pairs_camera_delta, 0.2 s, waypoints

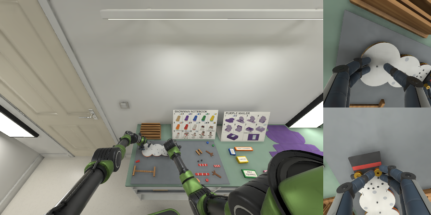R 71 383 969, -1 74 67, -16 66 -73, 9, tips 0 -14 145, 12 13 146, -12 12 147. L -141 356 1001, 20 68 70, 95 -31 3, 28, tips 0 23 145, 12 -22 147, -12 -22 147. Base. Camera 1849, 0 -73 -68

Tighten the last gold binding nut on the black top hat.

R: position x=+1 y=-1 z=+0 rotation rx=+0.2 ry=+27.2 rz=+24.4 grip=-9 thumb thumb_x=+0 thumb_y=+6 thumb_z=-3 index index_x=+0 index_y=-5 index_z=-2 middle middle_x=+0 middle_y=-4 middle_z=-2 | L: position x=-1 y=+3 z=+0 rotation rx=-0.2 ry=+0.2 rz=+0.1 grip=+3 thumb thumb_x=+0 thumb_y=+0 thumb_z=+0 index index_x=+0 index_y=-1 index_z=+0 middle middle_x=+0 middle_y=-5 middle_z=+1 | base forward=+0 left=+0 turn_left=+0.0
